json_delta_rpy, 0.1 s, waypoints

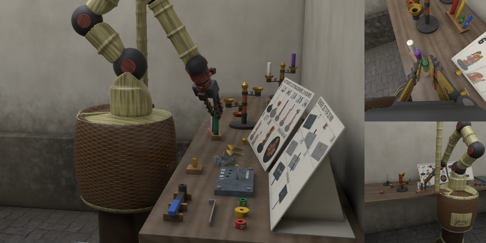R 265 286 119, 3 65 -76, 100 -6 -1, 20. Camera 945 -1457 499, -42 88 -22, 90 43 -1

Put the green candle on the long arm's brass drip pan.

{"arm": {"position": {"x": -0.2, "y": -0.3, "z": 51.3}, "rotation": {"roll": 0.4, "pitch": -0.1, "yaw": 0.1}, "grip": 0.00}}
